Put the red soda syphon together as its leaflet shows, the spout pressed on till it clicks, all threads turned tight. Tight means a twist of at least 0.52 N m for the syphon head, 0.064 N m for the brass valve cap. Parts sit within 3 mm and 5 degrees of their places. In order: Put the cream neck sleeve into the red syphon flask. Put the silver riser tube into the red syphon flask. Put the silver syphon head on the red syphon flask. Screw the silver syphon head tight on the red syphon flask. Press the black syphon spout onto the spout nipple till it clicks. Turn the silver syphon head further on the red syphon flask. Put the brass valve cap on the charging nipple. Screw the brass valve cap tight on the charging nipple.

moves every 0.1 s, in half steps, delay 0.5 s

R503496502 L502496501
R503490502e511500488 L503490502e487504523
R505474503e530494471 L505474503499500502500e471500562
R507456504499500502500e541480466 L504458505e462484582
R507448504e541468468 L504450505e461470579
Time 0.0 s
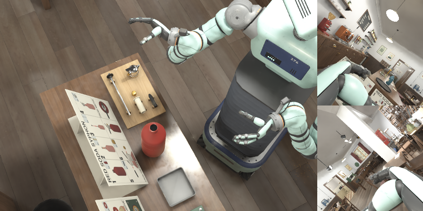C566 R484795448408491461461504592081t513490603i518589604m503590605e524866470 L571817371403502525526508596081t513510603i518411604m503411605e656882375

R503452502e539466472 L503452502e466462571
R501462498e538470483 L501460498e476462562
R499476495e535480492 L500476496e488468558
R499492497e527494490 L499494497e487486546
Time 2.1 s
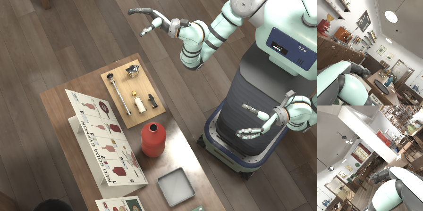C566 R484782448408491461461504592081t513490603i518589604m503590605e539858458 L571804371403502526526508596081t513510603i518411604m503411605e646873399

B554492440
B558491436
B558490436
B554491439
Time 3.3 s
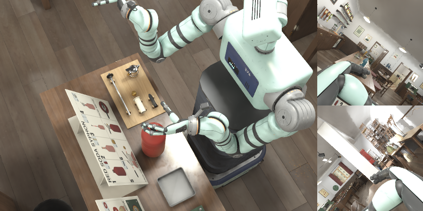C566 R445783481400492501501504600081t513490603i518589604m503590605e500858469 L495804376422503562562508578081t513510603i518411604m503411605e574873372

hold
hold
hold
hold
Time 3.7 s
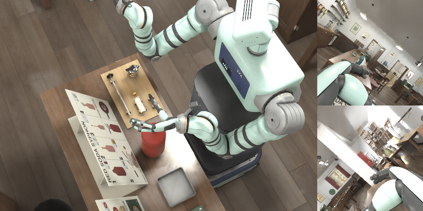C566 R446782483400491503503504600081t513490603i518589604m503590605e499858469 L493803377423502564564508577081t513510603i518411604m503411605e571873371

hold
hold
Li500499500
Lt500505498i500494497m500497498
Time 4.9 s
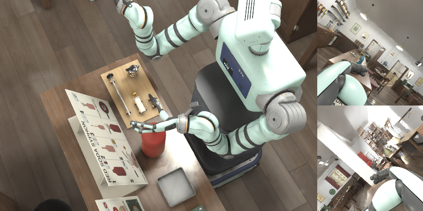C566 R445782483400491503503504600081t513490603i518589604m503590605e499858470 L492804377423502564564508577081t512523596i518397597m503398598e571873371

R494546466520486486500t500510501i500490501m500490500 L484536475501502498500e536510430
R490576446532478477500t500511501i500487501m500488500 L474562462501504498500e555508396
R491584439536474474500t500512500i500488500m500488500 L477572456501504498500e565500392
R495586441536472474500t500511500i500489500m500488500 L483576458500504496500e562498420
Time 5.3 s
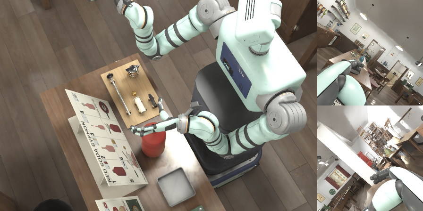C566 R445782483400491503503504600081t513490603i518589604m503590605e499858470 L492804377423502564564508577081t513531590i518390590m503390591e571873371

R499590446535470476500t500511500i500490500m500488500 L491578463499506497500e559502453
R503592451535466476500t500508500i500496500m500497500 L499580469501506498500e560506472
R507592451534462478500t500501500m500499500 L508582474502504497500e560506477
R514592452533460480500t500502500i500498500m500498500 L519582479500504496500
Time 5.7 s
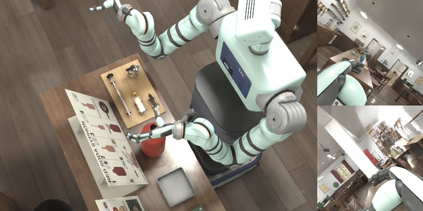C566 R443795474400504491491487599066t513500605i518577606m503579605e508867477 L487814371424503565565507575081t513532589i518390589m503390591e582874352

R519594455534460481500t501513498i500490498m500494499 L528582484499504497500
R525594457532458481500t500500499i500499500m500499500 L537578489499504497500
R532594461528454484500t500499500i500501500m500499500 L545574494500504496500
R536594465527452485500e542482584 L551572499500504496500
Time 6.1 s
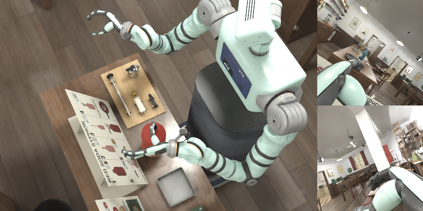C566 R442816462408527473464466587044t513511605i518567606m503569605e519873490 L486832363427504568568505573081t513532589i518390589m503390591e595875344

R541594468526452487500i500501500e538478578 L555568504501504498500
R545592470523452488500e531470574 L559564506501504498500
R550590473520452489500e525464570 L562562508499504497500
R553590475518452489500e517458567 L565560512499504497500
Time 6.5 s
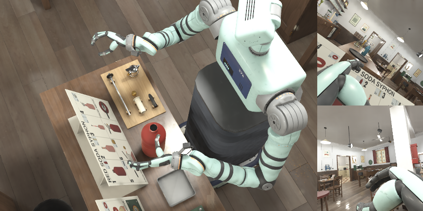C566 R447838451424547456436454561036t513516604i518563605m503566605e529873508 L492851360429506570571503571081t513532589i518390589m503390591e611875341

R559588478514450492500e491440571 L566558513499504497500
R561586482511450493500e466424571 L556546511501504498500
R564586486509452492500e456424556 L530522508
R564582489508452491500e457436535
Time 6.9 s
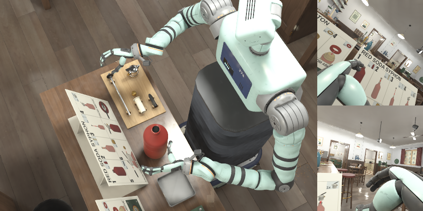C566 R456860443447563443416452526039t513513604i518565605m503565605e537868524 L505866361431508572572502569081t513532589i518390589m503390591e626872339

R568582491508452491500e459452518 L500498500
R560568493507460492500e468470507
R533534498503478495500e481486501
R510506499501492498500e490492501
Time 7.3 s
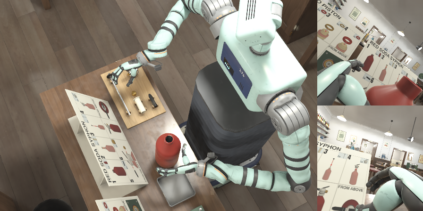C566 R470881438473572436411456489039t513513604i518565605m503565605e532855537 L518878363433508574574500567081t513532589i518390589m503390591e636868338

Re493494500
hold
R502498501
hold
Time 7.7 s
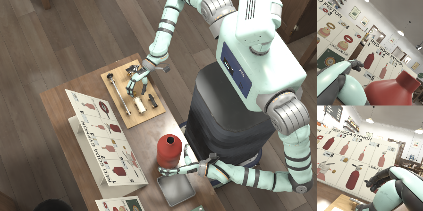C566 R484897436496576435416462461039t513513604i518565605m503565605e527849539 L518878363433508574574500567081t513532589i518390589m503390591e636868337

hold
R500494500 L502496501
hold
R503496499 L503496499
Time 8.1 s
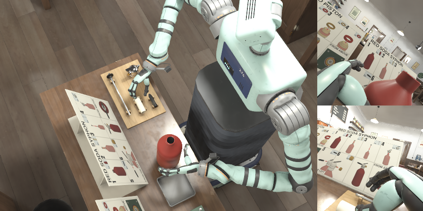C566 R485898436498576435417463459039t513513604i518565605m503565605e527848539 L518878363433508574574500567081t513532589i518390589m503390591e636868337

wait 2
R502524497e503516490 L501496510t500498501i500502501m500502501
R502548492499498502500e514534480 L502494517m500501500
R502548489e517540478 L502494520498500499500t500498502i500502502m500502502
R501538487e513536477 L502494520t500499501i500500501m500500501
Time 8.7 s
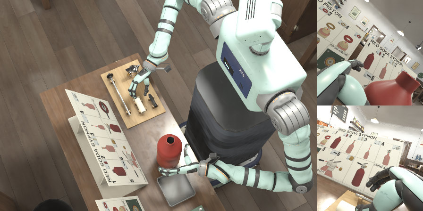C566 R485897436498576435417463459039t513513604i518565605m503565605e526848539 L518878363433508574574500567081t513532589i518390589m503390591e636868337

R502530485e509530477 L502494520t500496503i500503502m500502501
R502524485e507522481 L502494517t500497503i500504503m500503503
R502512489e503512488 L501496510t500498502i500503502m500502501
Re500502496 Lt500501500i500501501m500501501
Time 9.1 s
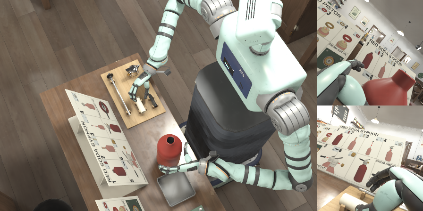C566 R485906434498576435417462458039t513513604i518565605m503565605e529854536 L518878366433509574574500567081t513530590i518391591m503391592e636869341

L502496501t500500499m500501500
R502498501t500503500i500497500m500497500 Lt500496502i500504502m500503501
Rt500505500i500495500m500495500 Lt500500499i501500500m500499500
Ri500495500m500495500 Lt500497502i500502501m500501500
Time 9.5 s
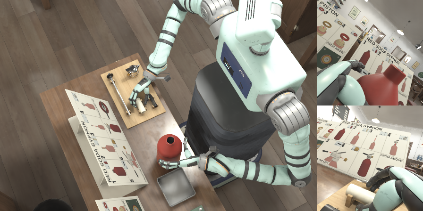C566 R485911431498576435417462458039t513513604i518565605m503565605e530859532 L518877370433509574574500567081t513527593i518395593m503393594e637871344

Rt500504500i500495500m500495500 Lt500494504i500504502m500502501
Rt500504500i500495500m500495500 Lt500491505i499506503m500504501
Rt500504500i500495500m500495500 Lt500492504i500505503m500503502
Rt500504500i500495500m500495500 Lt500506497i500495498m500498500
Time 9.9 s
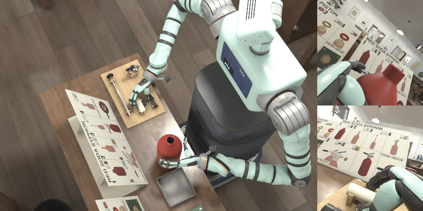C566 R485912431498576435417462458035t513516604i518562605m504563605e531859531 L518877370433509574574500567081t513525594i518397594m503395594e637871344

Rt500504500i500499500m500495500
Rt500502500i500498500m500499500
Rt500507498i500494498m500498499
Rt501513496i500491497m500496498
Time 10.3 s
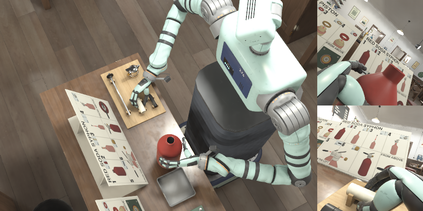C566 R485912431498576435417462458024t513520604i518557605m504556605e531859531 L518877370433509574574500567081t513518598i517402597m503398595e637871344

Rt501514496i499490497m500495498
Rt501515496i499489497m500494498
hold
hold
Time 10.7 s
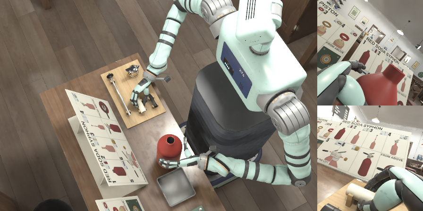C566 R485911431498576435417462458020t513522604i518555605m503555606e531859531 L518877370433509574574500567081t513526594i518395594m503395595e637871344

hold
R502468501
R501436503501498503500
R501418505496488514500
R501408505493476528500e505468531
R503404506491466539500e526486527
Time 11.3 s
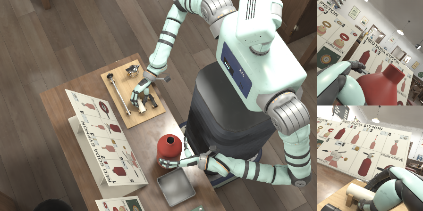C566 R485911431498576435417462458019t513523604i517554605m503554605e531859531 L518877370433509574574500567081t513526594i518395594m503395595e637871344

R504406505489460547500
R507412500491458552500
R511418493491460555500
R516424484491462555500
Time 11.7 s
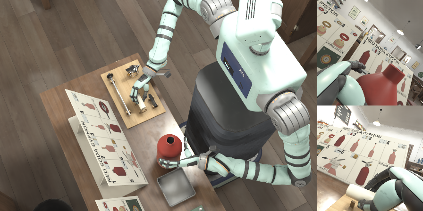C566 R484897432496575433423455454019t513523604i517554605m503554605e526850538 L518877370433509574574500567081t513526594i518395594m503395595e637871344

R521430475491462555500
R524436466493464556500e481520473
R527442458495466557500
R532448452497468558500
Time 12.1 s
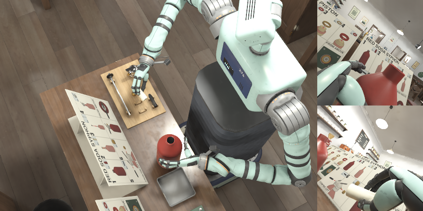C566 R485877432491568427461431440019t513523604i517554605m503554605e533852539 L518877370433509574574500567081t513526594i518395594m503395595e637871344

R537454443498468559500
R542460434499470557500
R545464427500470560500
R550472418500472560500
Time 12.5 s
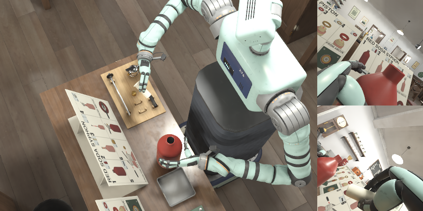C566 R490862425485559421511422439019t513523604i517554605m503554605e530857534 L518877370433509574574500567081t513526594i518395594m503395595e637871344

R556478410502476561500
R558484407503478559500
R557490406503480555500
R557494406504482553500t500514496i500490497
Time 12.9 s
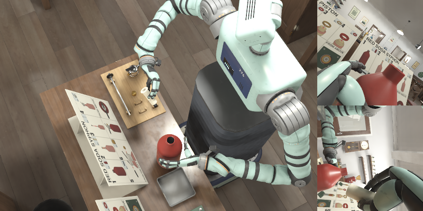C566 R498853412479550416558437448019t513523604i517554605m503554605e517858523 L518877370433509574574500567081t513526594i518395594m503395595e637871344

R555496412504484549500
R535496447504490530500
R513496485
hold
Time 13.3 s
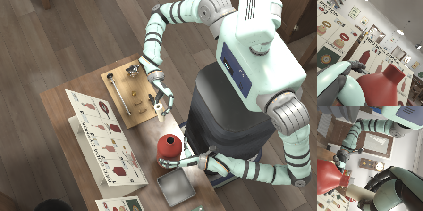C566 R509849391474540412588473461019t513523604i517554605m503554605e502857503 L518877370433509574574500567081t513526594i518395594m503395595e637871344

hold
hold
hold
R500500500
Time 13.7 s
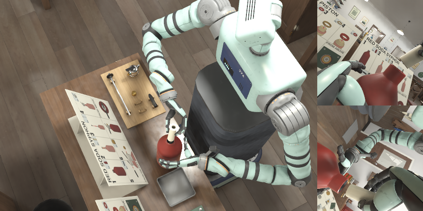C566 R518849375471534411595501470019t513523604i518554605m503554605e497856488 L518877369433509574574500567081t513526594i518395594m503395595e637871344

R500502500504500498500
R499502502505500496500
R497502501505500496500
R499502502
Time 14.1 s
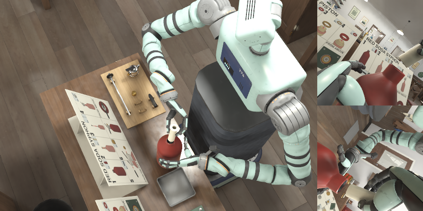C566 R518849376471535411595500470019t513523604i518554605m503554605e497856488 L518877370433509574574500567081t513526594i518395594m503395595e637871344

R499504502501500498500
R502506501
R503506502
R502504504
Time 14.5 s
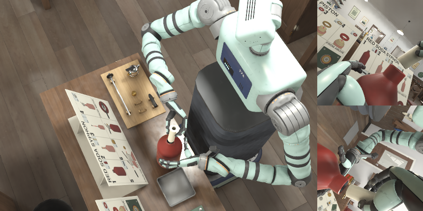C566 R517850376472537412595499470019t513523604i518554605m503554605e496855487 L518877370433509574574500567081t513526594i518395594m503395595e637871344

R501502505
R502500504503500499500
R502500501508500498500
R499500497515500497500e487486483
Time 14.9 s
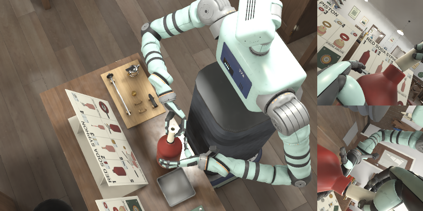C566 R517851376473539412595498470019t513523604i518554605m503554605e497856488 L518877370433509574574500567081t513526594i518395594m503395595e637871344

R500500493522500494500
R498500492523500492500
R498502492522500494500
R500504493519500495500
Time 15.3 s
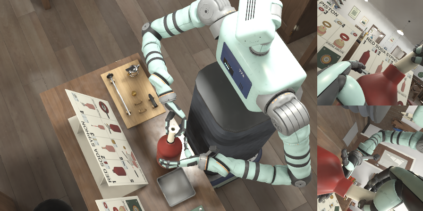C566 R517852376473540413595498470019t513523604i518554605m503554605e496855488 L518877370433509574574500567081t513526594i518395594m503395595e637871344

R499506497512500495500
R502506501
R502506501
R502508501
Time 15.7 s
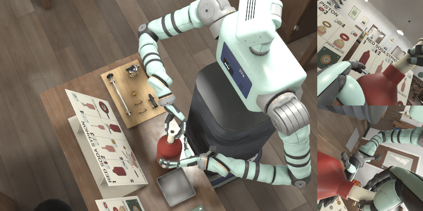C566 R517854374475555420595499469019t513523604i518554605m503554605e491849482 L518877370433509574574500567081t513526594i518395594m503395595e637871344

Rt502514496m501494497
hold
hold
Rt501510498i499494499m500496499
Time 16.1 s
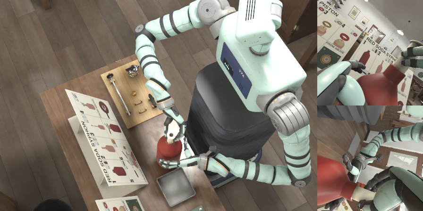C566 R517856374477561424595498469019t513523604i518554605m503554605e490848480 L518877370433509574574500567081t513526594i518395594m503395595e637871344

Rt500502500i500499500m500499500
Rt499499500i500501500m500501500
Rt499499500i500501500m500502500
Rt500499500i500502500m500502500
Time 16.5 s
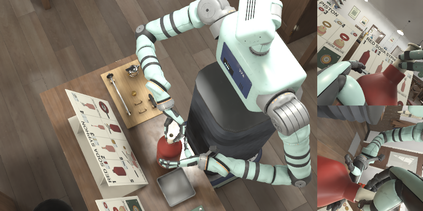C566 R517857373477561424595498469019t513522604i518554605m504554605e491849480 L518877370433509574574500567081t513526594i518395594m503395595e637871344

Rt500498500i500503500m500503500
Rt500494500i500507500m500507500
Rt500492500i500510500m500510500
Rt500493500
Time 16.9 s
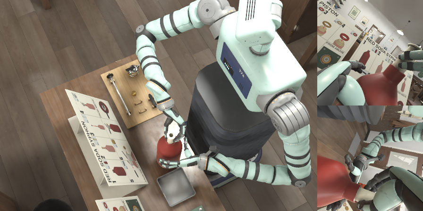C566 R517857374477561424595498469022t513520605i518555606m504555605e491849480 L518877370433509574574500567081t513526594i518395594m503395595e637871344

Rt500496500
hold
hold
R501490505
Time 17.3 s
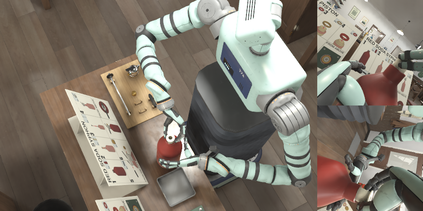C566 R517857374477561424595498469031t513517605i518561606m504561605e491849480 L518877370433509574574500567081t513526594i518395594m503395595e637871344

R504468516
R504452533502498501500t500502500i500499500m500499500
R492460551509496505500
R472484565515494511500t500502500
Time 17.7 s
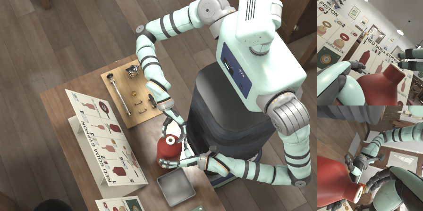C566 R517857374477561424595498469042t513512605i518567606m504567605e491849480 L518877370433509574574500567081t513526594i518395594m503395595e637871344

R454516572522490515500t500507499i500496499m500498499e486460557
R443540575528488516500t500501500i500498500m500499500
R439548578529486514500m500499500
R439550578529486514500
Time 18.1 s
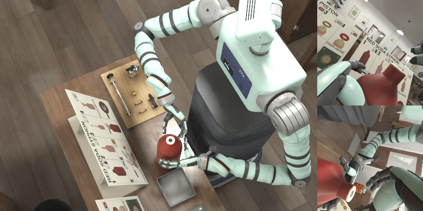C566 R517850379477562425595500470041t513512605i518566606m504566605e487842485 L518877370433509574574500567081t513526594i518395594m503395595e637871344

R440550576530486515500
R439550578530484515500
R439550578530484513500
R439550578530484513500
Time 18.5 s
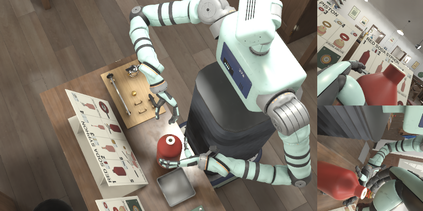C566 R506856395474571434597515478036t513516605i518564605m504565605e485834498 L518877370433509574574500567081t513526594i518395594m503395595e637871344

R440550576531484511500
R440550576531484511500
R440550576529482510500
R439550578530482508500
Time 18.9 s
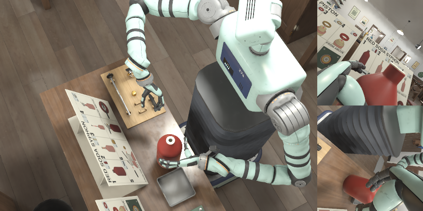C566 R492867412473581448596528494037t513515605i518564606m504565605e485827507 L518877370433509574574500567081t513526594i518395594m503395595e637871344

R439550578531482506500
R440550576531480506500
R440550576531480506500
R448544567527484506500
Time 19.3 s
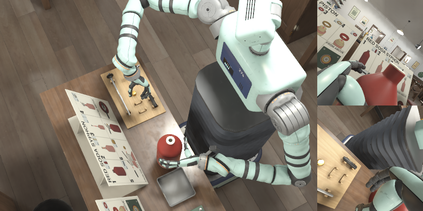C566 R479879430472588462593535513037t513515605i518564606m504565605e486825510 L518877370433509574574500567081t513526594i518395594m503395595e637871344

R473524540516490505500
hold
R502498501502500501500
hold
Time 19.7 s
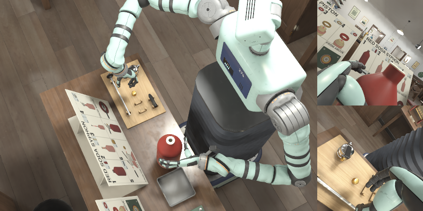C566 R465891447473594478588533534037t513515605i518564606m504565605e486825509 L518877370433509574574500567081t513526594i518395594m503395595e637871344

hold
R498522499t500504499i500495499m500496500
R494546499500498500500t500506499i500493499m500495500
R493546496t500505500i500494500m500495500
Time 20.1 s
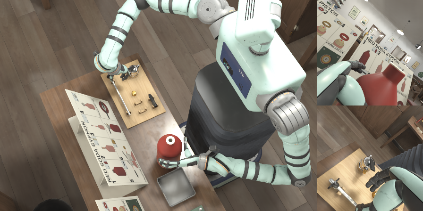C566 R459896454472595486585531543037t513515605i518564606m504565605e486826508 L518877370433509574574500567081t513526594i518395594m503395595e637871344

R495536497t500503500i500496500m500495500
R497526498t500503500
R497520498i500498500m500499500
R497520498502500501500t500504500i500497500m500499500
